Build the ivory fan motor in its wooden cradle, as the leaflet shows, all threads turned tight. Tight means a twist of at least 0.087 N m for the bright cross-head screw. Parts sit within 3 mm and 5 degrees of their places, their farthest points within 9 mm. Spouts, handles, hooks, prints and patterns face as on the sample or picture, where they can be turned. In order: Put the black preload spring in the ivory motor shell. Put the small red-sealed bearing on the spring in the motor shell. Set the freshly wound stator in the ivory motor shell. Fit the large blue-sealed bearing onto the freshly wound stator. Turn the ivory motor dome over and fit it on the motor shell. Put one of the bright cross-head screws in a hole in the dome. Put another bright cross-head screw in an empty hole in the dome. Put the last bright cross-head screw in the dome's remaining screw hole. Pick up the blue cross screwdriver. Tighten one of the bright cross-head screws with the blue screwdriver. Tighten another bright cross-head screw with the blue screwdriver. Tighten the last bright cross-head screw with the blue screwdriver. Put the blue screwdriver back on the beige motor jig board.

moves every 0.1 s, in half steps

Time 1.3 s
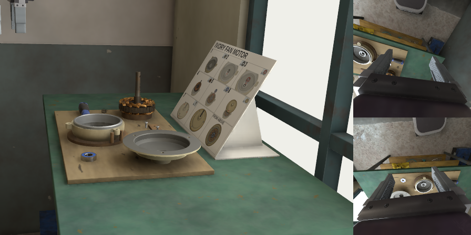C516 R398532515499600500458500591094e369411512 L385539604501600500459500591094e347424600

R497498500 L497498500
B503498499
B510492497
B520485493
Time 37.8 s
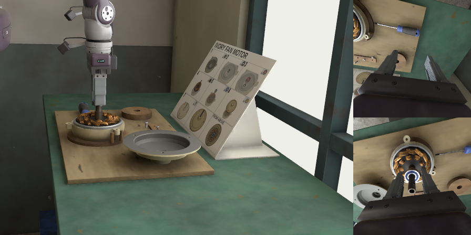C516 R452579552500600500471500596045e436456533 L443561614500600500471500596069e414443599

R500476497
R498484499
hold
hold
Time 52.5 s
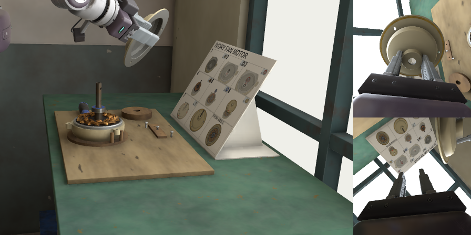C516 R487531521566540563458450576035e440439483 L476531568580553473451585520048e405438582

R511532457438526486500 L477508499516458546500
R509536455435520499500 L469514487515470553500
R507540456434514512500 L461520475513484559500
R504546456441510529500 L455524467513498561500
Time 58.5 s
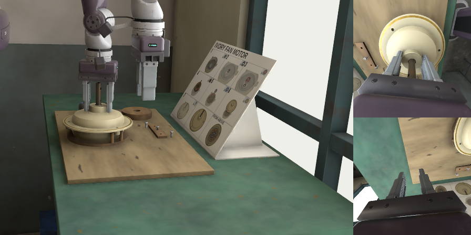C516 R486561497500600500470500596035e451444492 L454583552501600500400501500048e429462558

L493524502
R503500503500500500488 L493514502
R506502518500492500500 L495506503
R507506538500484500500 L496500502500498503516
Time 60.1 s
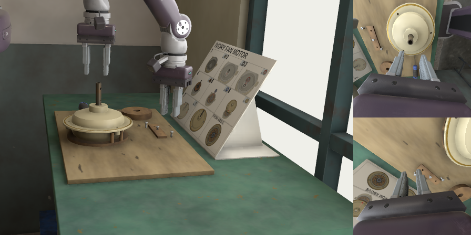C516 R500587553499600499406499535023e458479525 L450560563500600499400500494040e417442566

R513532564503470497500 L462518596502486501500
R509520542501480498500 L462526596502486501500
R504508520501490498500 L462532594502488501500
R500502506 L463534592503488500500
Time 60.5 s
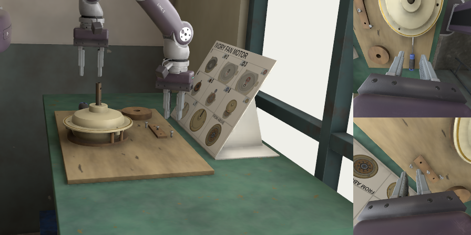C516 R502591561500600499403500523023e458489530 L442566583500600499401500484040e418444579

L463536592503486500500
L463534592500486500500
L466532592500488500500
L468530586503488500500
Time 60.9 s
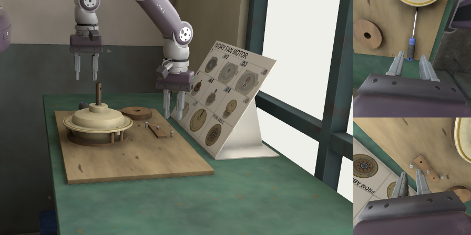C516 R502591561500600500403500523023e458489530 L436573603500600499403500475040e418449594

L472522566503490500500
L479512546503494500500
L488504524
hold
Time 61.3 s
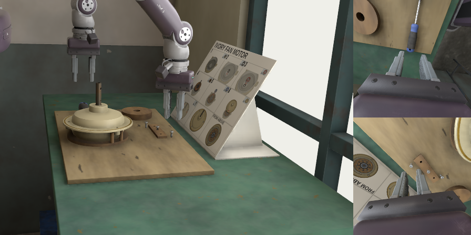C516 R502591561500600500403500523023e458489530 L432576612500600500404500471040e416452603

hold
hold
hold
hold
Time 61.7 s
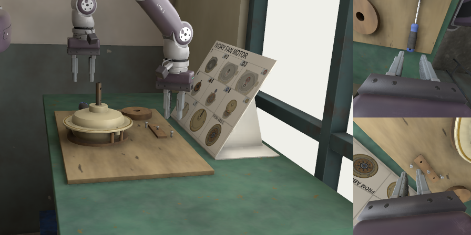C516 R502591561500600500403500523023e458489530 L432576612500600500404500471040e416452603

R498498496 L500500497
L501500496
hold
hold
hold
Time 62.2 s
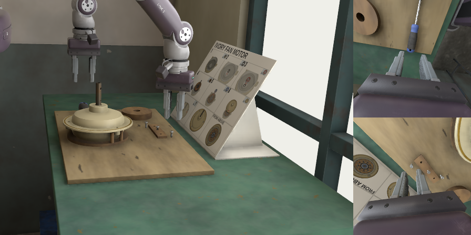C516 R502591561500600500403500523023e458489530 L432576611500600500404500471040e417452602

R496506489
R494518479
R492528475
R493532478
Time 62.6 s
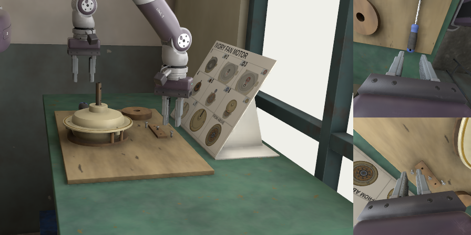C516 R501596557500600500403500523023e459490529 L432576611500600500404500471040e417452602

R496528486
R498522493
hold
R498502499
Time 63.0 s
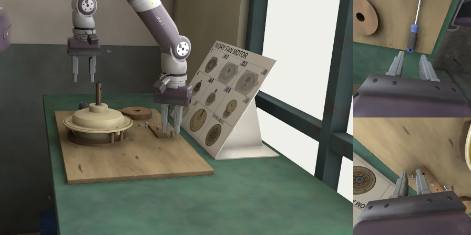C516 R501600556500600500403500523023e459493528 L433576611500600500404500471040e417452602

hold
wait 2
R497498497500498500477
hold
hold
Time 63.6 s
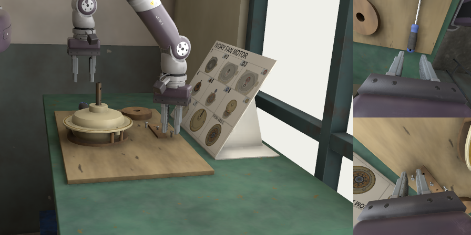C516 R501600556500600500402500522023e459493528 L432576611500600500404500471040e417452602

hold
hold
hold
R498498499
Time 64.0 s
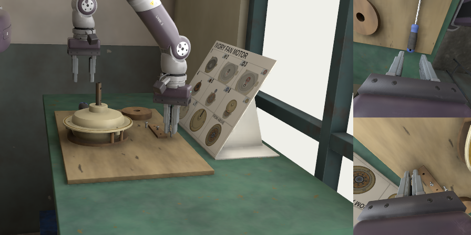C516 R501600556500600500402500522009e459493528 L432576611500600500404500471040e417452602

hold
R498496499
R497482497
R490468494500494500500
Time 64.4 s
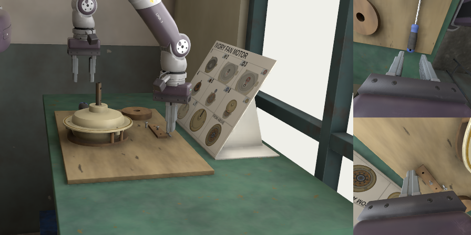C516 R501598556500600500402500522000e459492528 L432576611500600500404500471040e417452602

R473464485500478500500
R473476485500480500500
R485490493
R497498497500498500500
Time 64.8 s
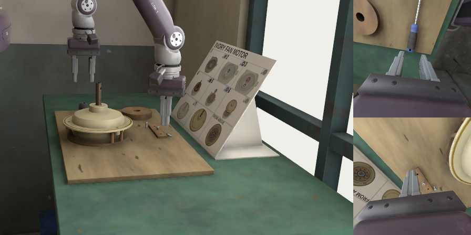C516 R497594554500600500401500512000e458484528 L432576611500600500404500471040e417452602

hold
R498498499
R498498499500500500534
hold
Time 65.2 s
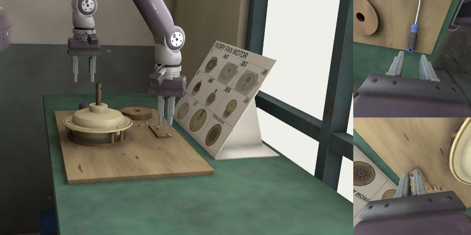C516 R497594554500600500401500511028e458484528 L432576611500600500404500471040e417452602

hold
hold
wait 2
R503500500500484500490 L503494497500512500484
R507502501500466500500 L507490495500528500500
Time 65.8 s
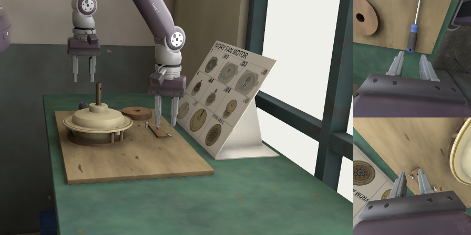C516 R497594554500600500400500507024e458485528 L433576611500600500403500474038e417452602

R511502502500452500500 L514484493500548500500
R514502502501444498500 L518478492500562500500
R514504502501442498500 L518474492500570500500
R513504503500442500500 L516474490498574499500
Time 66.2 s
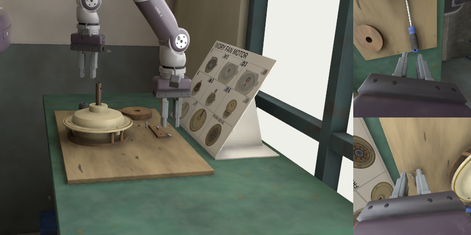C516 R500595555500600500405500468024e459488527 L436572610500600501401500516024e416449600

R515504505500442500500 L516472490498574499500
R515506505500446500500 L518472492500574500500
R510516501501460498500 L518472492500576500500
R506524500501476498500 L518474492499574502500
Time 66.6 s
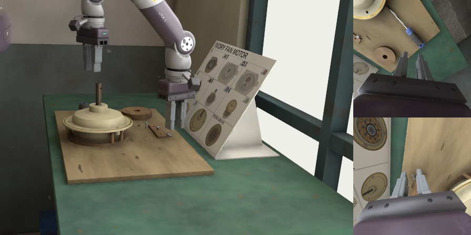C516 R503598556499600500424500435024e460493527 L440566608500600500425500566024e415445597

R500516500 L519474493500572500500
L518478492498566499500
R498498499 L512484492498552499500
L510488495500534500500
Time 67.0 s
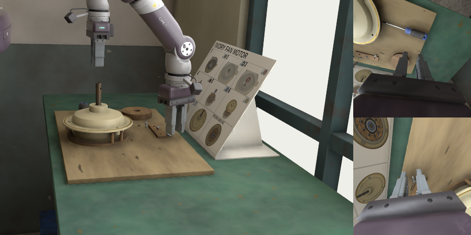C516 R504600556500600500427500432024e460496527 L444562607501600500464501593024e414443595

L504492498500518500500
hold
hold
hold
hold
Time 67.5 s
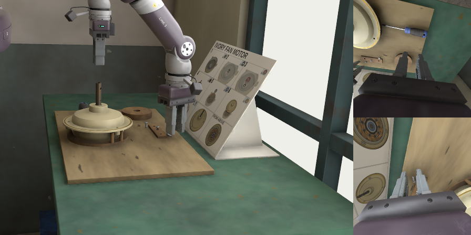C516 R504600556500600500426500432024e460496527 L445561607501600500471501596024e414443594

R498498499500498500484
R498500499500496500500
R498500499500494500500
R498500499500494500500
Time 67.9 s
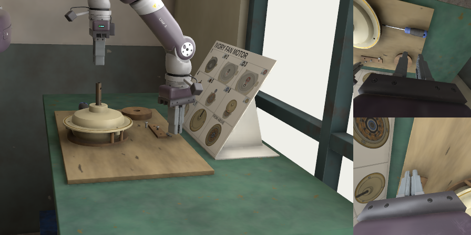C516 R504600556500600500428500430006e460496527 L445561607501600500471501596024e414443594

R497500500500494500500
R497500500500494500500
R498498499500492500500
R498498499501492498500
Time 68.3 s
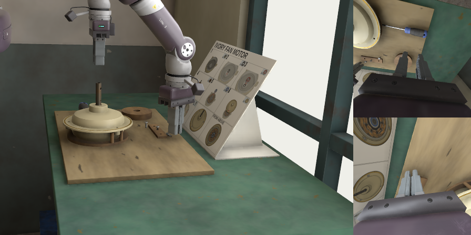C516 R504600557499600500432500427006e460497527 L445561607501600500471501596024e414443594

R498500499501494498500
R497500500500494500500
R499500502500494500500
R500500500500494500500
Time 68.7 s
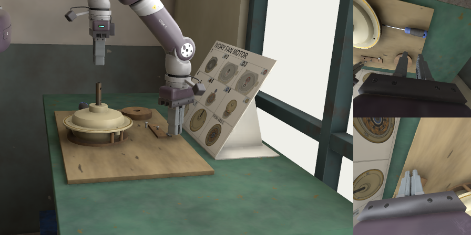C516 R504601557500600500435500424006e460497528 L445561607501600500471501596024e414443594

R498500499500492500500
R498500499500492500500
R498500499500494500500
R498500499500494500500
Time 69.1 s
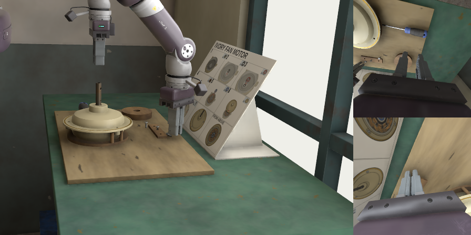C516 R504601557499600500440500420006e460498528 L445561607501600500471501596024e414443594

R498498499500494500500
R497498500500494500500
R497500500501492498500
R498500499501492498500
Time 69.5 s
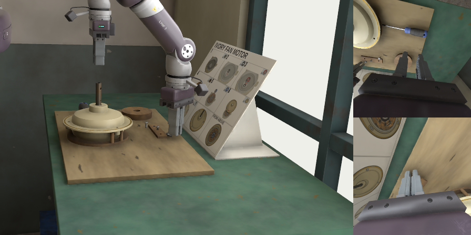C516 R504602558500600500444500417006e459499528 L445561607501600500471501596024e414443594

R498500499500494500500
R498502499500494500500
R498504499
R498506499500498500500
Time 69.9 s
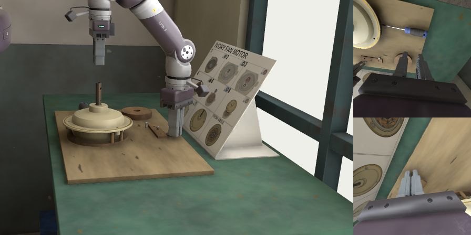C516 R504602558500600500447500415006e459500528 L445561607501600500471501596024e414443594

R498508499
R498508499
R498508499
R498504499
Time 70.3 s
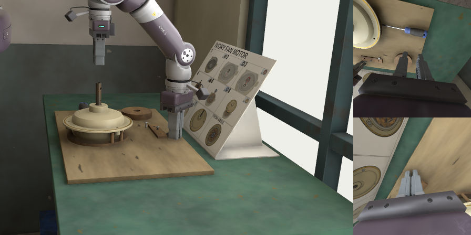C516 R504604558499600500448500415006e459502528 L445561607501600500471501596024e414443594

R498498499
hold
hold
hold
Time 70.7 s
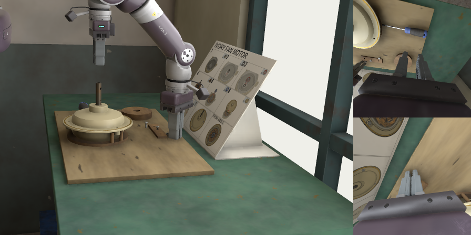C516 R504604558500600500447500415006e459502528 L445561607501600500471501596024e414443594

hold
hold
R496498502
R493498505
hold
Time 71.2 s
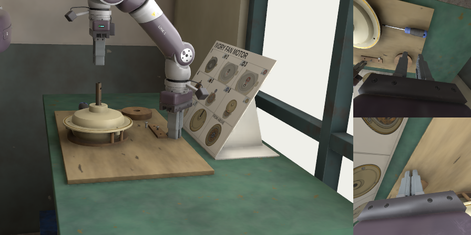C516 R503604559500600500447500415006e459502528 L445561607500600500471501596024e414443594

hold
R498498499500500500494
hold
hold
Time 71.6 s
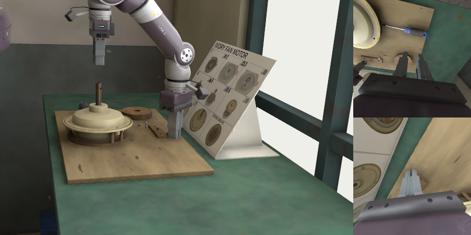C516 R503604559500600500447500415003e459502528 L445561607501600500471501596024e414443594

hold
R497478497 L506494481495500496500
R494458498 L514490462490502494500
R484440491503508500500 L525482440482502490500
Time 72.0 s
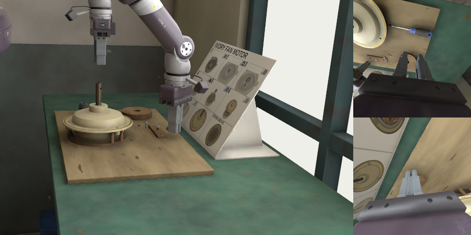C516 R503599559500600500447500415003e459497528 L447560602503600494472506596024e414442593

R470432482509516502500 L534476421476502485500
R457422473517526504500 L539470409472502481500
R445418469523532507500 L541466406469504481500
R438416468532534509500 L541462406469504481500
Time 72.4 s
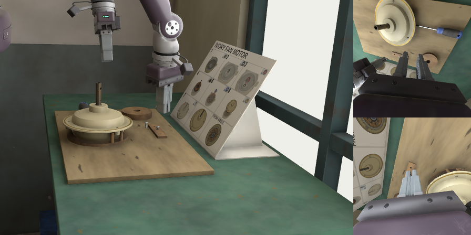C516 R493582554499599515431510428003e457473523 L456554583515596475476528593024e412441588

R437418469538534511500 L541462406469504481500
R438418471542534515500 L541462406470502480500
R438418471547532519500 L543462407470502480500
R438422471550530522500 L540464410470502480500
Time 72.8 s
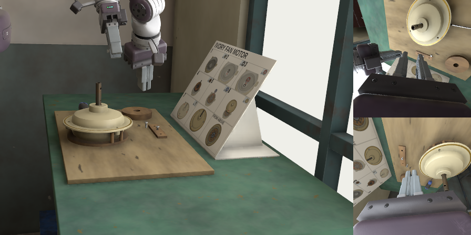C516 R480565547497589545414520453003e450455509 L464547563527585455483550585024e410441583

R438428471550528522500 L538468416472502481500
R451444477541520517500 L529476435478502486500
R466462484529514512500 L519484456485502490500
R482482493516506506500 L508492478
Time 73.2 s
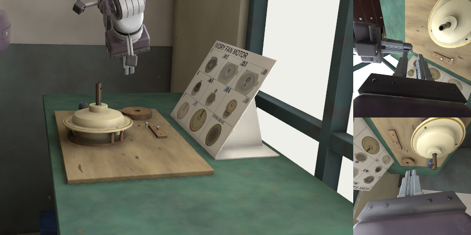C516 R471555542496574567406520471003e445449497 L470543551533576444489562578024e410443580

R494494500506502502500 L502496494495500496500
hold
hold
hold
hold
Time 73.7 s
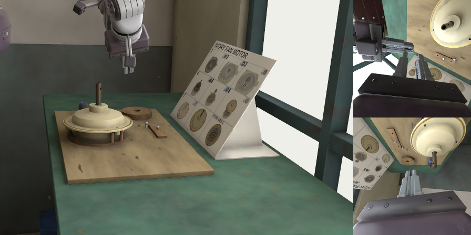C516 R471555543495574567406520471003e445449496 L470542551534575443490563577024e410444580

R496498499 L496498499
R494500500
hold
R497498500
L497500500
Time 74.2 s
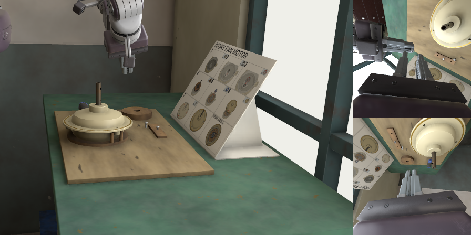C516 R471555543495574567406520471003e445449496 L470542551534575443490563577024e410444579

hold
L494504495500500500494
L487514484
L487522475
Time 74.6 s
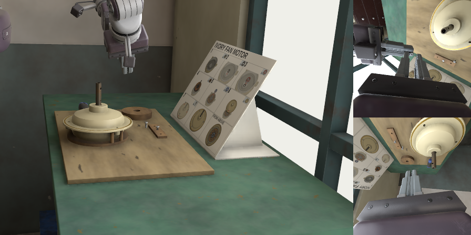C516 R471555543495574567406520471003e445449496 L469545549534575443490563577018e410444579

L490522478
L496516483
L502512489
L501508493
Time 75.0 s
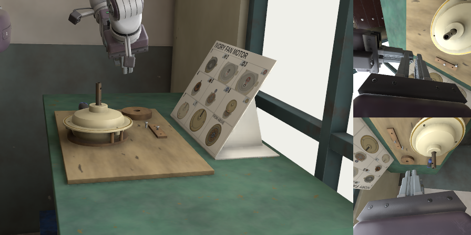C516 R471555543495574567406520471003e445449496 L469549545534575443490563577018e412447577

L500504497
L498500499500500500500
hold
hold
L497498500500500500482
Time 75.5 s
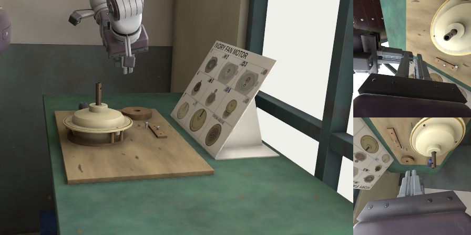C516 R471555543495574567406520471003e445449496 L469549545534575443490563577018e412448577

hold
hold
hold
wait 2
R498498499500500500513
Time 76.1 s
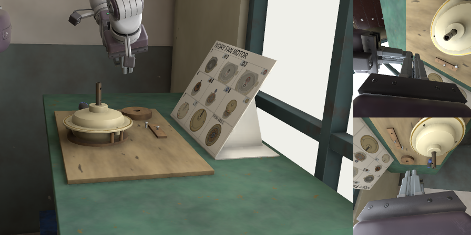C516 R471555543495574567406520471005e445449496 L469549545534575443490563577009e412448577

hold
hold
hold
R498492493
R499478480
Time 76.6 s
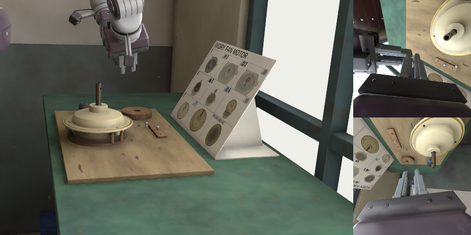C516 R471554541495574567406520471016e445449496 L469549545533575443490563577009e412448577

R499466470
R499464467
R498472477
R498488490
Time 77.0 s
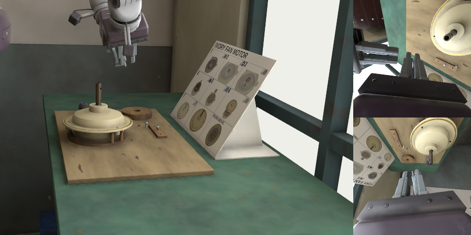C516 R471548536495574568406520472016e442443491 L468549545534575443490563577009e412448577

hold
L499498502
hold
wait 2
R499496502
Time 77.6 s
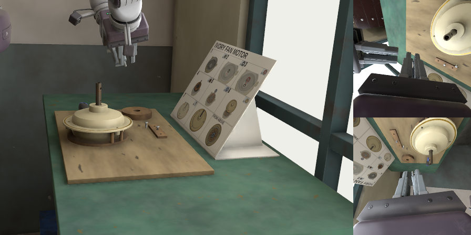C516 R471548536495574567406520471016e442443491 L469549545534575443490563577009e412448577

hold
hold
hold
R503502490496512505508 L494504510511514494500
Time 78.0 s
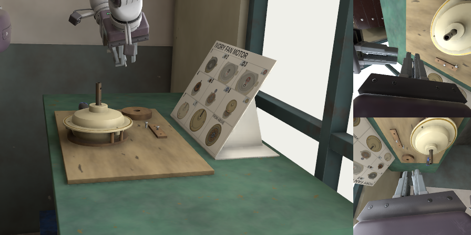C516 R471548536496574567406519472016e442443491 L468549545533576443491562578009e412448577

R507506480489526509500 L489514522523530485500
R512512468484540515500 L484526534537550479500
R515516458480552520500 L479536543548566475500
R519518450477560520500 L478542547551578475500
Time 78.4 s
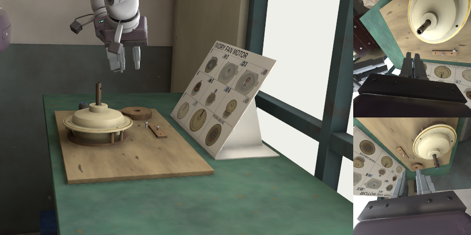C516 R475551528507582557400506503024e440441490 L465555553526585455534536587009e412449577

R517518449476562522500 L479546546551582478500
R517518449476562524500 L478550544550586482500
R517518449476562524500 L479550543549588486500
R516520448475562523500 L480552541543590492500
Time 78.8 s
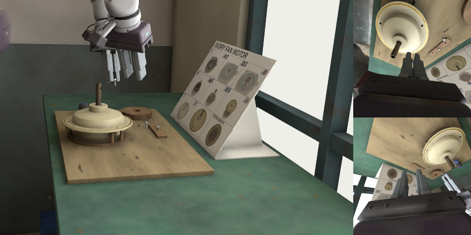C516 R479555517513592537412494547024e440439491 L461566562514596475584502554009e416452576

R513518448475560523500 L483552538539592497500
R510516451476556522500 L485548532534584500500
R508516454477552520500 L485544527529576504500
R505514457479550519500 L487536521523562504500
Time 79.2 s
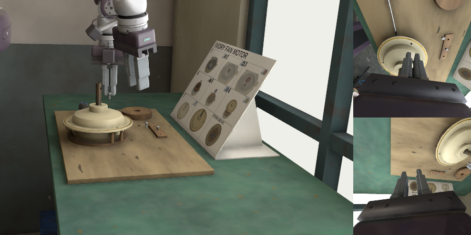C516 R481558507510598516439493579024e446437492 L459577569502600493600497497009e423458574

R505514457479550519500 L490526515517546504500
R505514457479548519500 L492516509510532503500
R504510464483540514500 L495508506506518502500
R502506476487526510500
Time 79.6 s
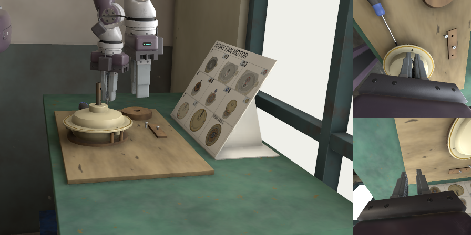C516 R483561499501600502467498595024e450440493 L458580570500600500597500477009e426461572

R500502487492512503500
hold
hold
R497496500500500500500
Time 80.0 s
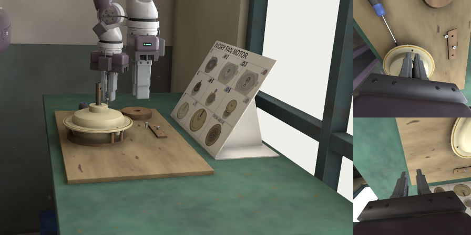C516 R483561498500600500470500596024e451441493 L458580570500600500597500477009e426461572

hold
hold
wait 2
L499500502
L499504504
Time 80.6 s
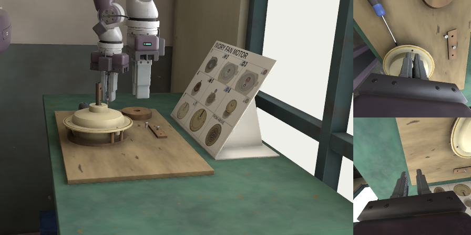C516 R483561498500600500470500596024e451441493 L458580571499600500597501477009e426462572

L499506507
L499508507
L499508507
L499508507
